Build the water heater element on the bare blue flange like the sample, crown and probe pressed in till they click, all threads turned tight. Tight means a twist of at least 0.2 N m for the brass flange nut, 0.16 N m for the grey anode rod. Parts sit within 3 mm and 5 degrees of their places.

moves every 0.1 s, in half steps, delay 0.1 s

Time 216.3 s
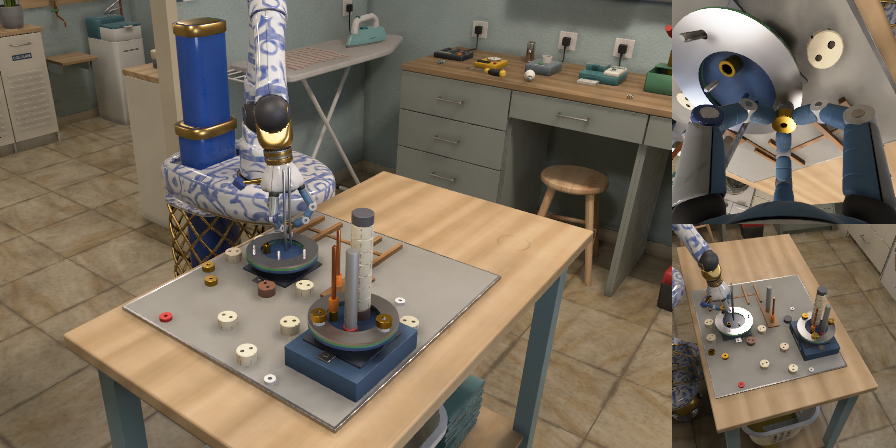C526 R474657561512598488541506591020t500481632i516509632m485508632e460541628

R502504501500568500500
R502502501500582500500t500507496i488493492m511496494
R500502500500584500500t500508496i487493491m512495493
R500502500500584500500t500509495i486492490m513494492
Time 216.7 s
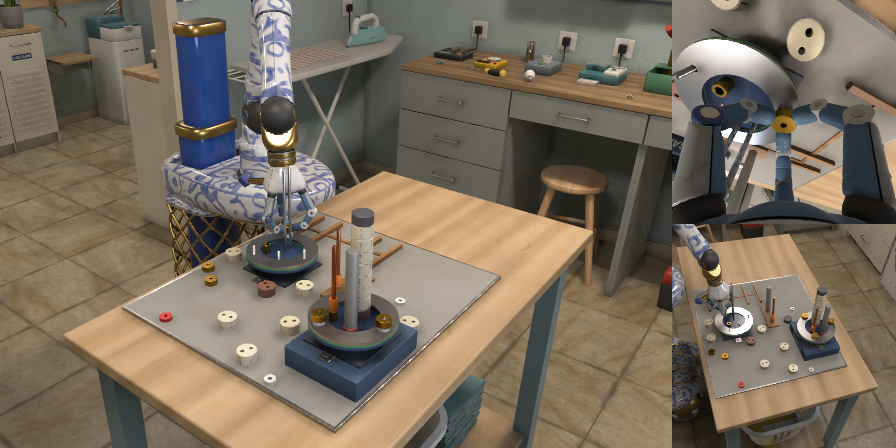C526 R474658561506598483579506561020t500482632i516509631m485508632e463541630

R500502500499578502500
R500502500499550502500m513495492
R500502500500518500500
hold
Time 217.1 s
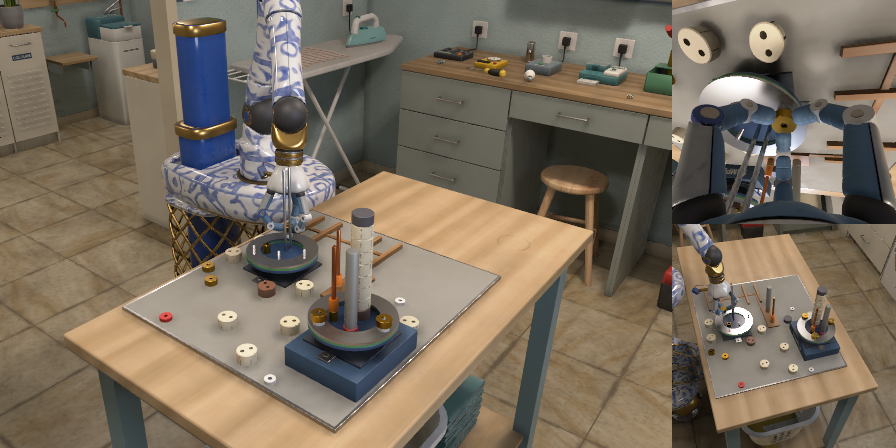C526 R474658561498598482598506520020t500482632i515509631m485508632e466541631

hold
R499500502t500504498i493496496m507497497
R499500502500496500500t500501500i499500500m501500500
R499504502498474499500t500499500i501500500m499500500
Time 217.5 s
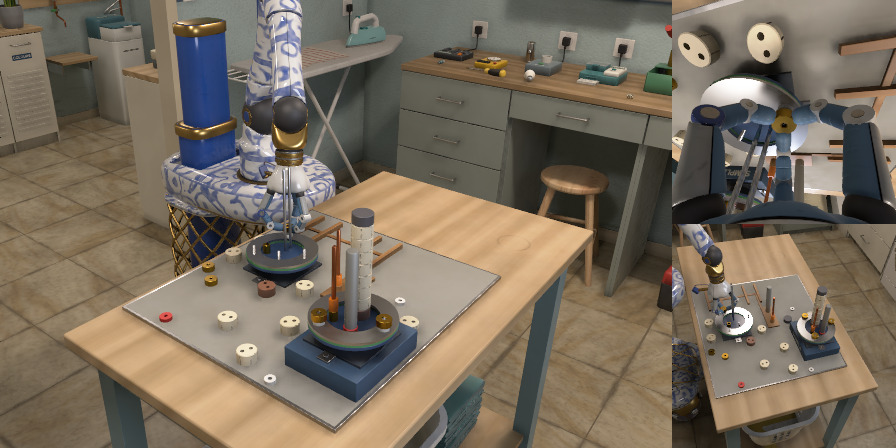C526 R474658561498598482598506521021t500481632i516509632m484508632e466541631

R500508500495452496500t500498500i502501500m499501500
R502508501493442496500t500498499i502501500m499502499
R502506501491446498500t500497500i503501500m499502499
R500502500494466498500t500494500i505503500m495503499
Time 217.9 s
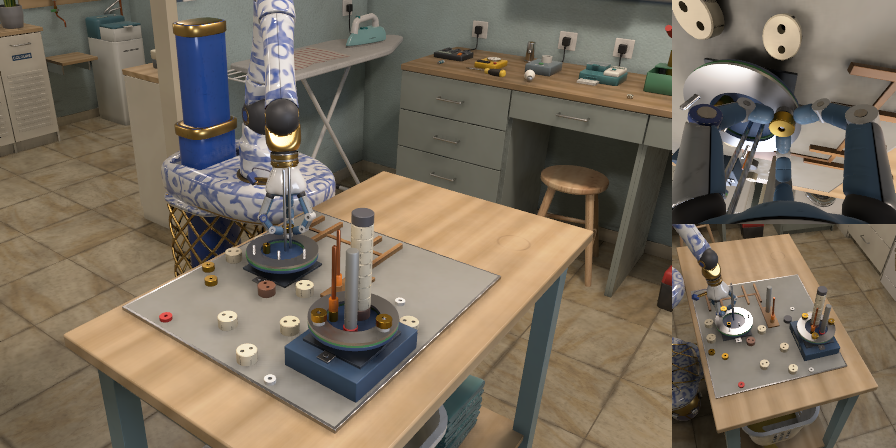C526 R474660561507597479583506555026t500479632i518510632m482510632e462541631

R500500500498488499500m496503501
Rt500497501i503502501
R500498500
R502498501
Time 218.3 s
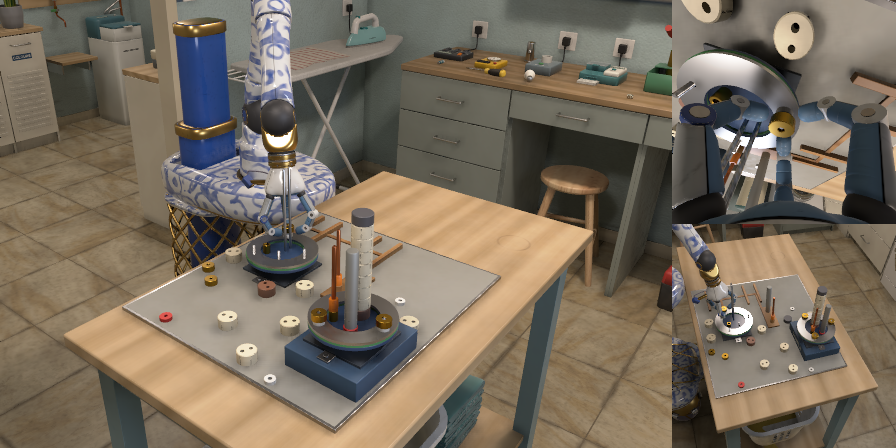C526 R474660561509597479580506560035t500474632i522513632m478512633e461541631

R510500506
R518500515502500501500
R507498532
R491500542
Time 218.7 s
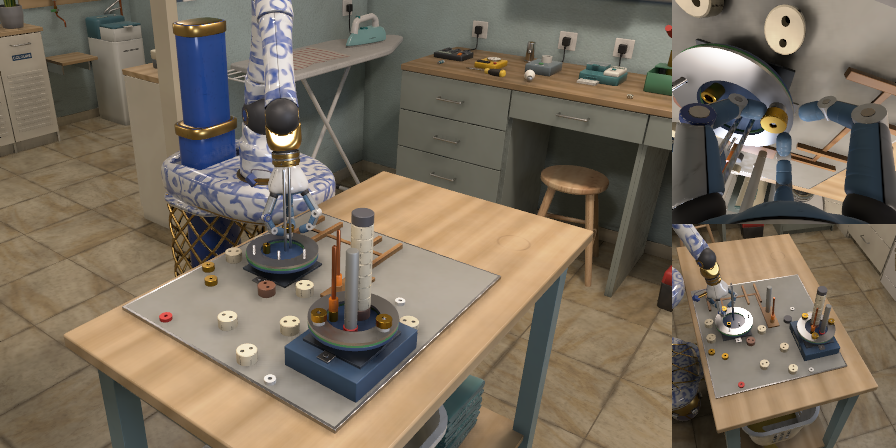C526 R476659564508597479580506560038t500469635i522513633m478513633e461540633

R477500530t500506498
R471500504t500506498
R477500475t500501499
R491500458
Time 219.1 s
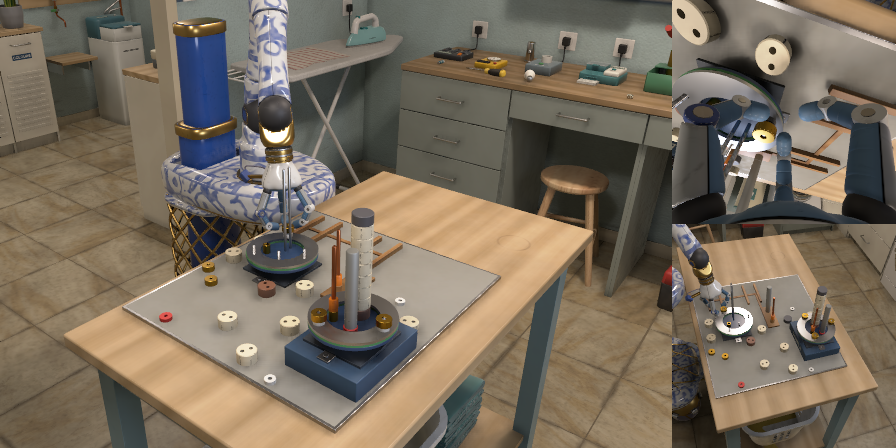C526 R471660566508597479580506560034t500475632i522513633m479514633e459539634

R510500457500500500500t500499500m498499500
R523500467m498497500
R528500498m499496499
R526498525
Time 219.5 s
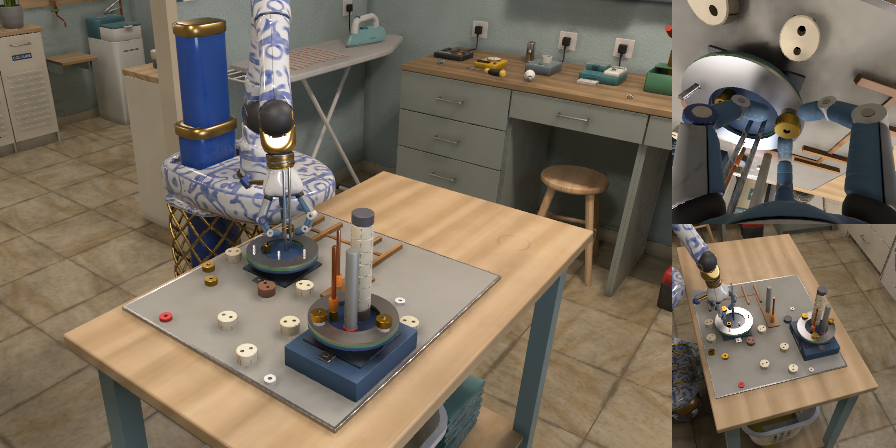C526 R474660560508598480580506560036t500474632i522513633m478515633e461541630

R508498540
R490500546
R477502530
R471500504t500505498
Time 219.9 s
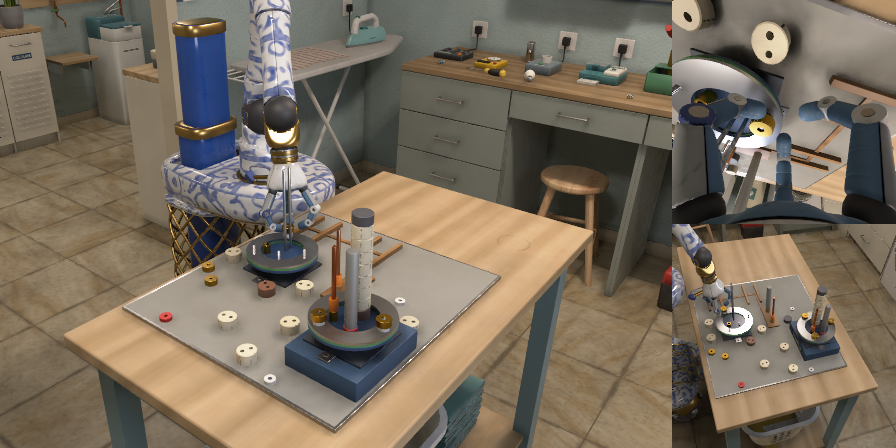C526 R474659568508597479580506560036t500473633i522513633m477513632e460539636

R477500475t500501500
R489500460
R510500457e520510470
R524502465
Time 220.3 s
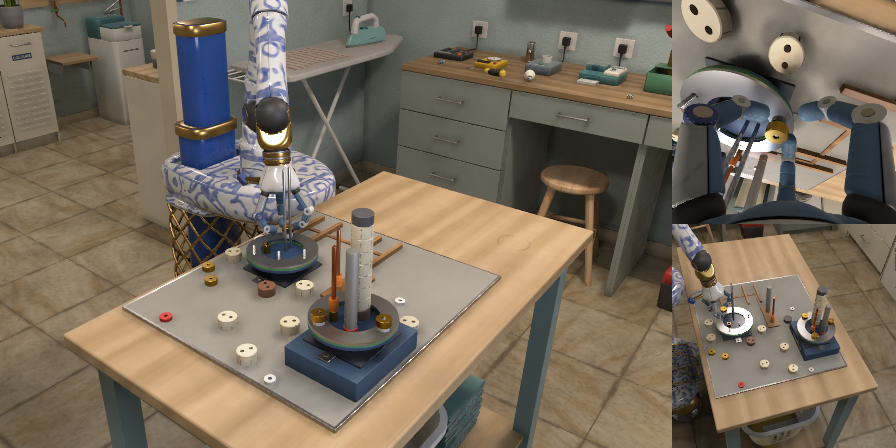C526 R472659561509598480580506560037t500475633i522513633m477517633e461541631

R529500496m500495500
R525498523
R508498540m501500500
R490500546
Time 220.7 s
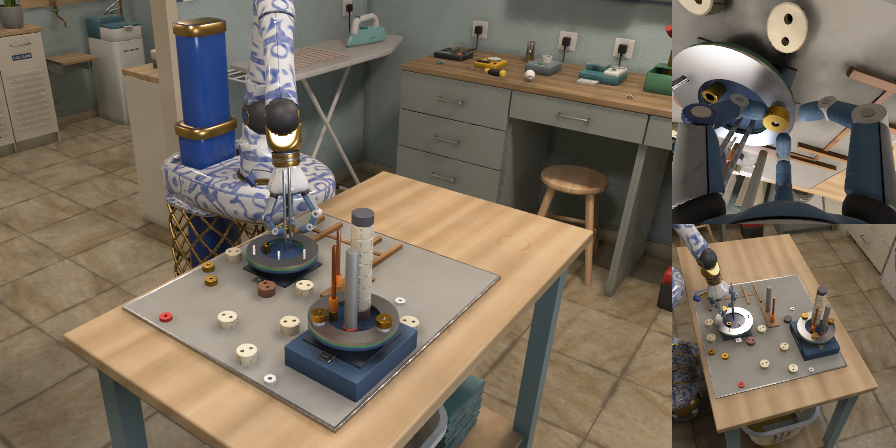C526 R476659564508597479580506560038t500470634i522513633m477512633e462540633

R477502533t500505498
R471500507t500505498
R477500475t500501499
R491500458
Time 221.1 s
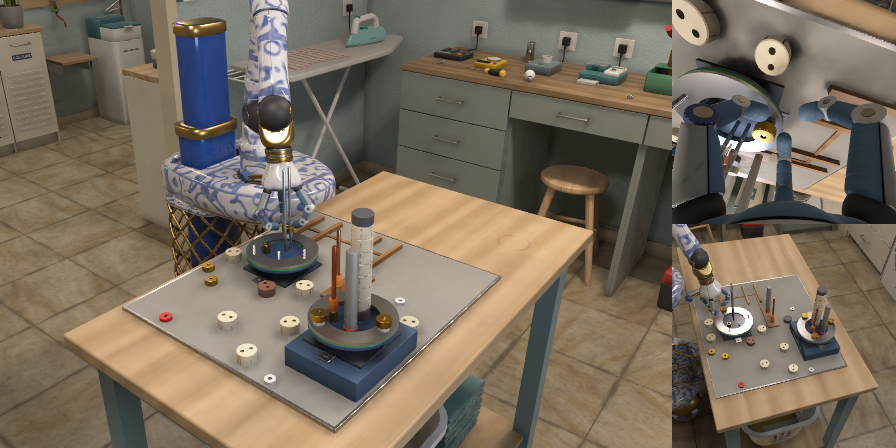C526 R471660566509598480580506560035t500475632i522513633m479514632e460539635

R510500456t500499500
R524500465m497496501
R529500496m499495500
R526500525
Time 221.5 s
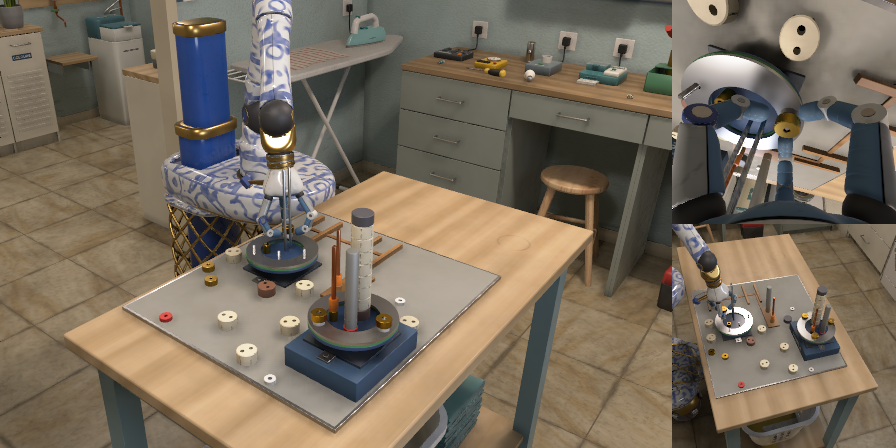C526 R475660560508598480580506560036t500474632i522513633m478514633e463541630

R508500540
R490500546
R479500532t500506499
R471500504t500505499
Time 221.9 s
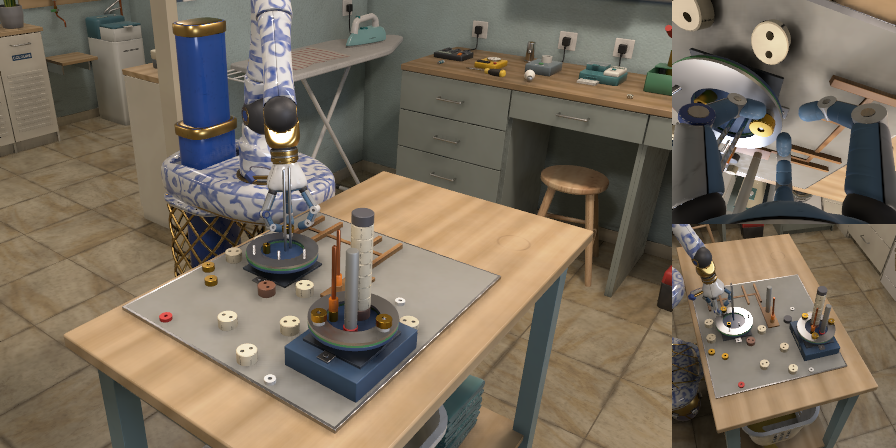C526 R475660568508597479580506560037t500472633i522513633m478513633e461539635

R475500477t500501500
R489500460
R510500457t500499500
R524500465
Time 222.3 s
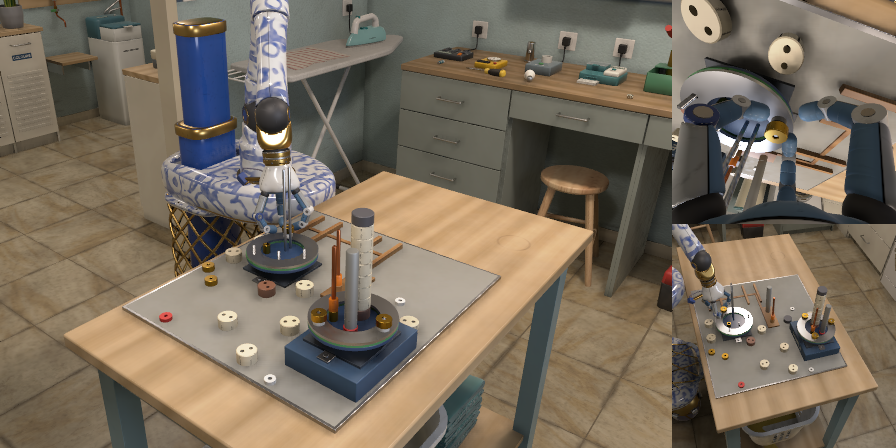C526 R472660561508598480580506560036t500474633i522513633m478517633e461541631

R528500495
R525500523
R508500540
R490500546
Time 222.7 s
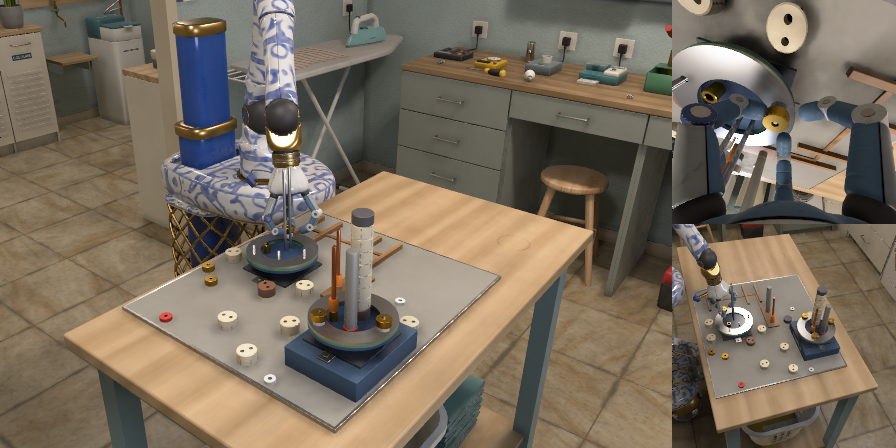C526 R476660564508597479580506560038t500470634i522513633m478513633e462540633

R479500532t500505498
R472500505t500505498
R477500475t500501500
R491500458
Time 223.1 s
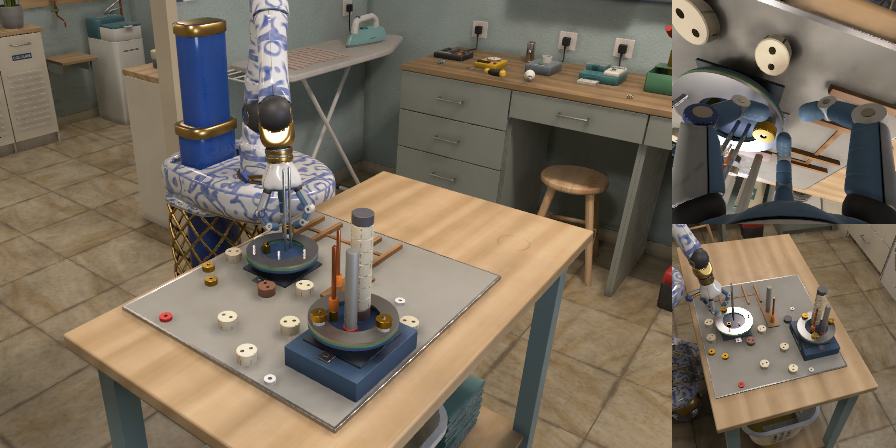C526 R471660566509598480580506560035t500475632i522513633m479514633e460539634

R509500458
R523500467m497494500
R529500496
R525500523
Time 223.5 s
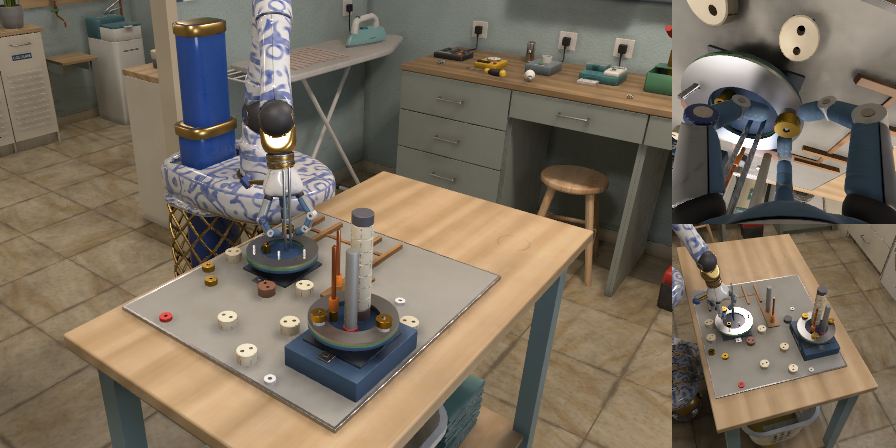C526 R475660560508598480580506560035t500474633i522513633m477513633e463541630

R508500540
R490500546t500502499
R479500532t500505498
R472500505t500505498
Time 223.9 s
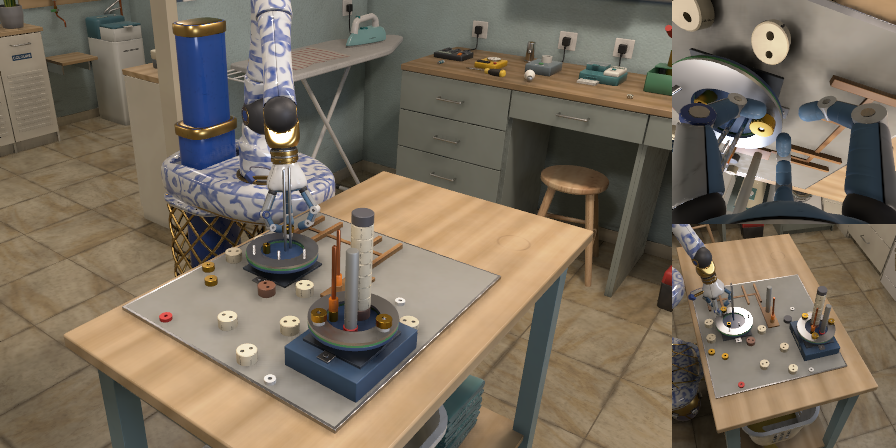C526 R474660568508597479580506560036t500473633i522513633m477513633e460539636

R477500475t500501499
R489500460
R508500465t500499500
R519500477m499496500
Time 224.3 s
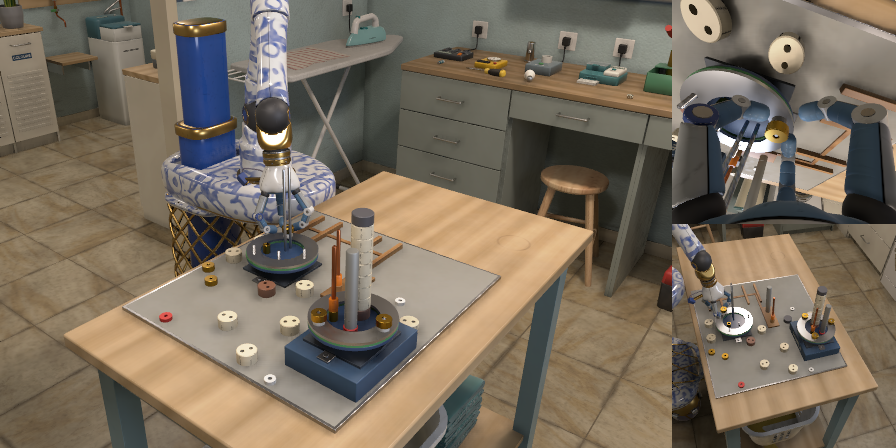C526 R472660562508598480580506560037t500474632i522513633m478517633e461540632

R515500492m500495499
Rm500498500
Rm500499500
hold
R504500501
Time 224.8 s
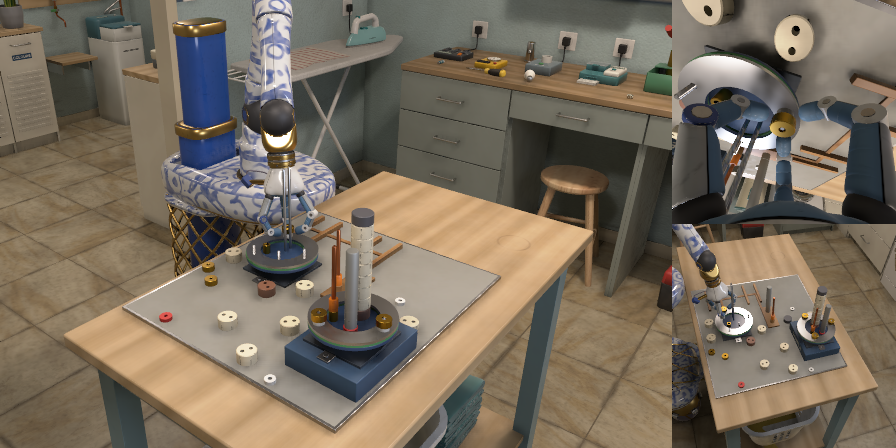C526 R474660561508598479580506560035t500474632i522513633m477513633e462541631

R515502507
R520502517
R510502532
R494502542
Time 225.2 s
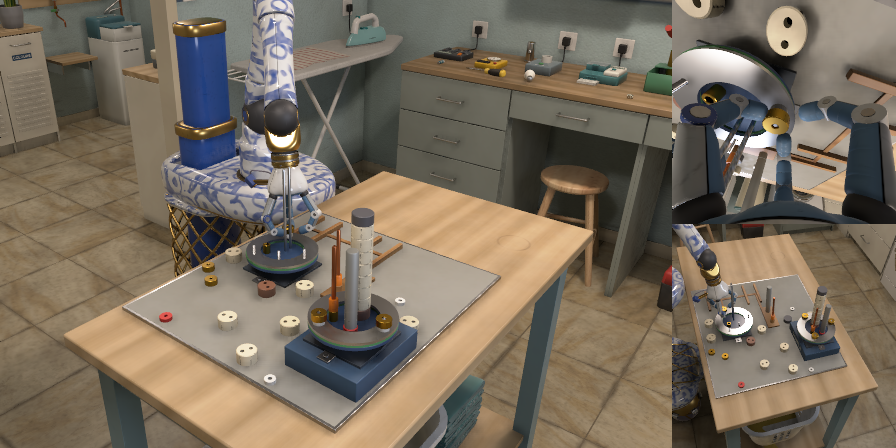C526 R476660563508597479580506560039t500469634i522513633m478513633e462540633

R480500530t500506498
R471500504t500506498
R477500475t500502500
R491500458500500500500t500499500
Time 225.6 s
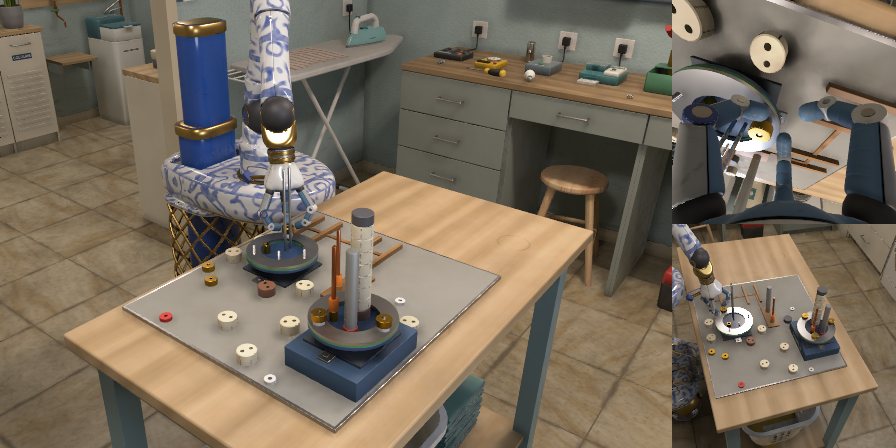C526 R472660567509597479580506560035t500475632i522513633m478513633e460540634

R511500459t500499500e520510473
R524500468m499497500
R528500495m499496499
R525500523m500499500
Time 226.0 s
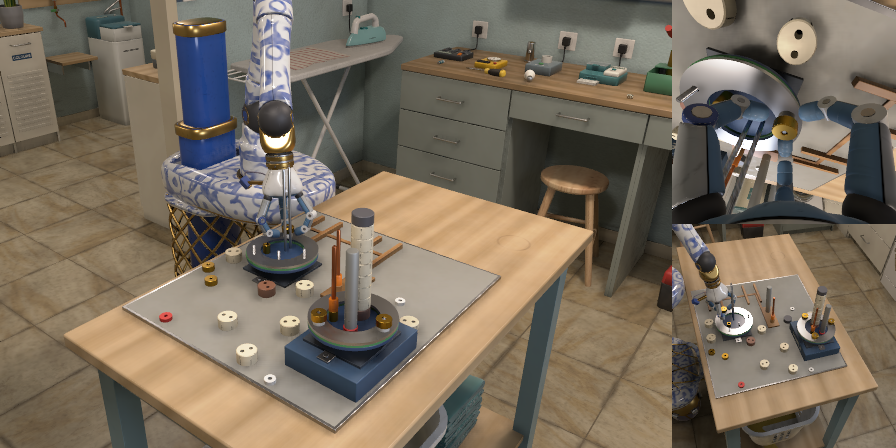C526 R475660560508598479580506560036t500474632i522513633m478514633e464541630

R508500540
R490500546
R477500533t500506498
R471500507t500506498
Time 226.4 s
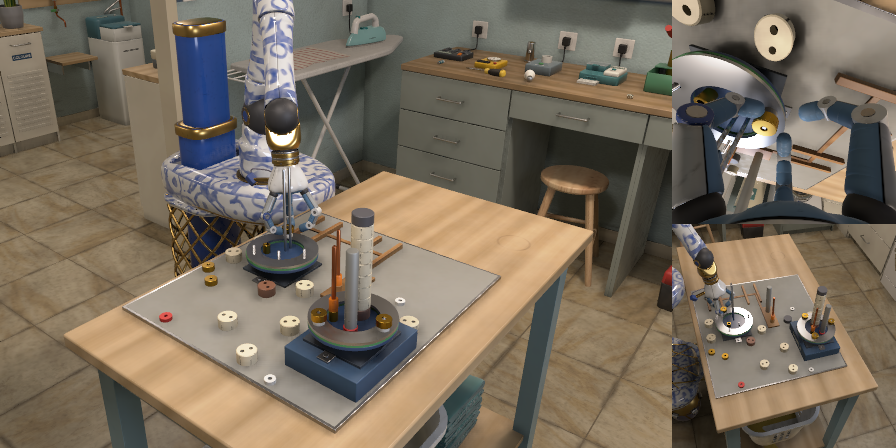C526 R475660566509597479580506560038t500470634i522513633m477513633e462540635

R477500475t500502500
R491500458t500500501
R511500459t500499500
R524500468t500499500m499497500
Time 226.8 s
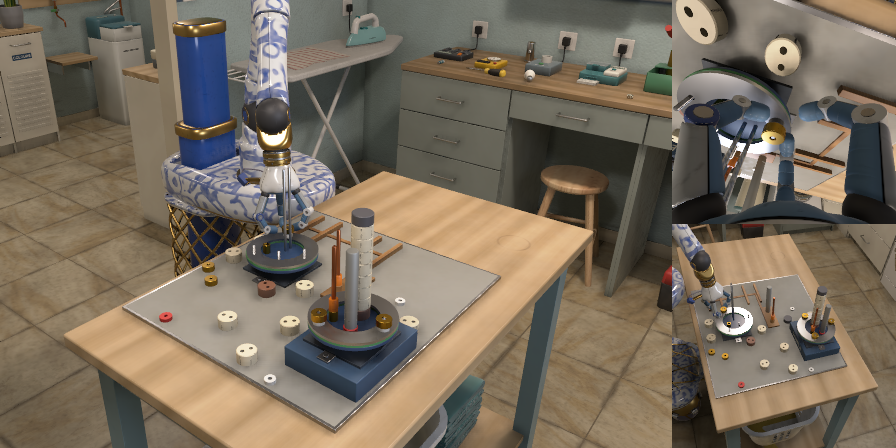C526 R472660562509597479580506560036t500475633i522513633m478518633e462541631

R528500495m499496499
R525500523m500498500
R508500540m500499500
R490500546
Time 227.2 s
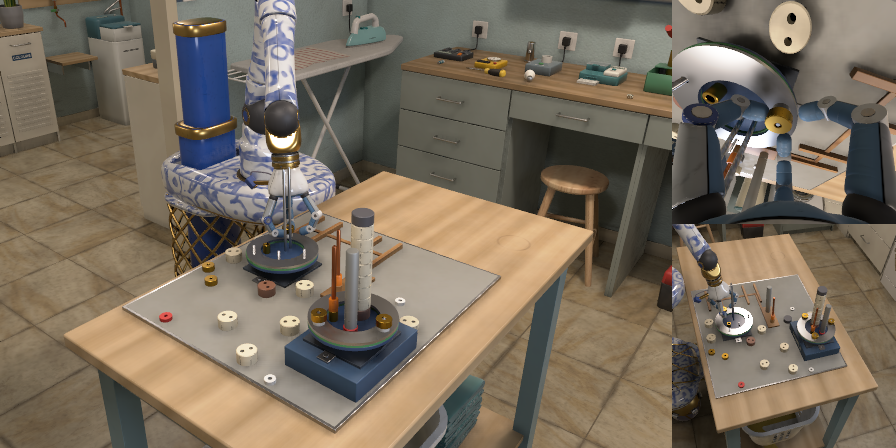C526 R476660563508597479580506560038t500470634i522513633m477513633e463540633

R477500533t500506498
R472500505t500506498
R477500475t500502499
R491500458t500499500
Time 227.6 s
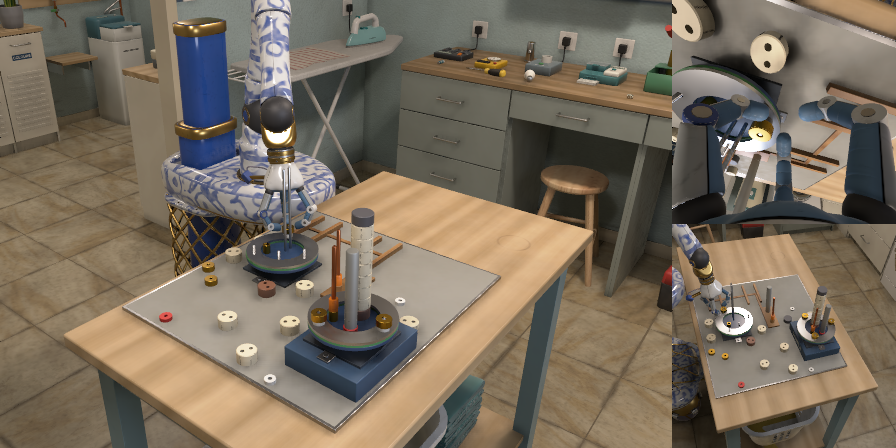C526 R472660567509597479580506560035t500475632i522513633m477513633e461540634

R511500459t500499500
R524500468m499497500
R529500496m500496499
R525500523m500499500
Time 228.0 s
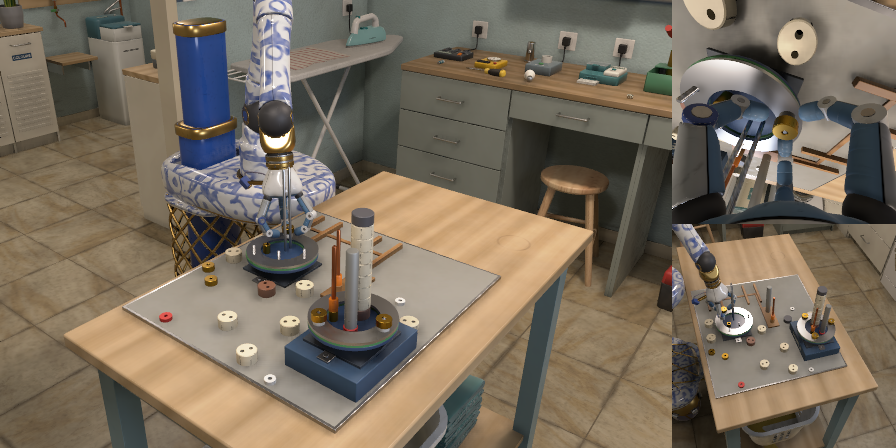C526 R475660560508598479580506560036t500474632i522513633m478514633e464541630

R508500540
R490500546
R477500533t500506498
R471500507t500506498
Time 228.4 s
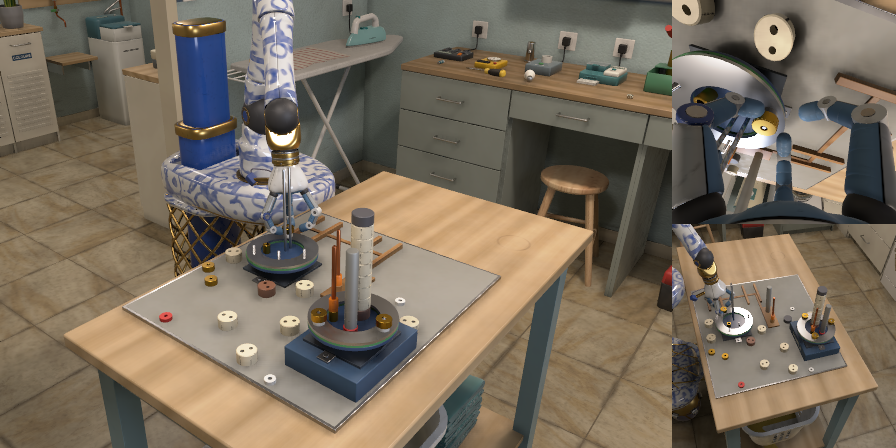C526 R475660567509597479580506560037t500472633i522513633m477513633e461539636

R477502475t500502500
R491500458t500500501
R511500459
R523500467t500499500m499497500
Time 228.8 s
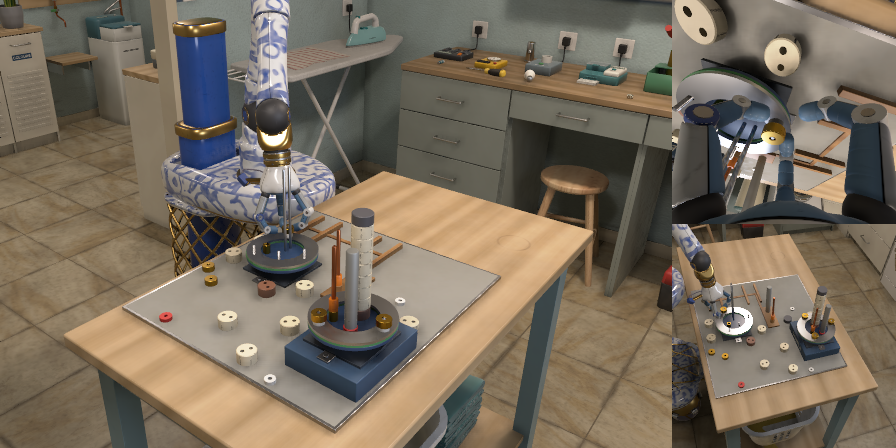C526 R472660562509597479580506560036t500475633i522513633m478517633e462541631

R528500495m500496499
R526498525m500499500
R509498542m500499500
R490500546
